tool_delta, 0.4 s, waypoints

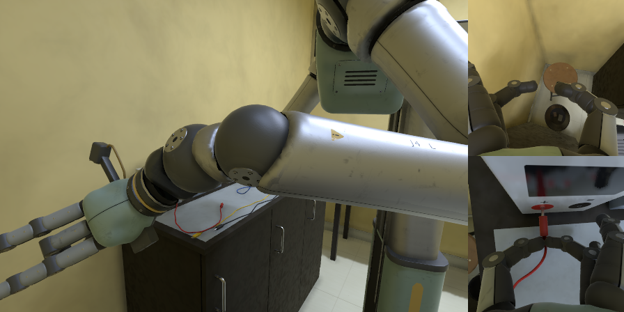R -231 363 917, -28 87 40, 58 -17 79, 0, tips 0 -11 130, 23 77 145, 0 6 132, -23 77 146. L -221 198 322, -78 59 19, 38 21 90, 22, tips 0 21 129, 23 -100 132, 0 -19 131, -23 -100 132. Base. Camera 1270, 0 20 98, 100 -1 0

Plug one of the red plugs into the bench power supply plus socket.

R504501502t500512492i500499501m500481486r500500500 L500500500500500500499t500500500i500497497m500500500r500497497 B500500500
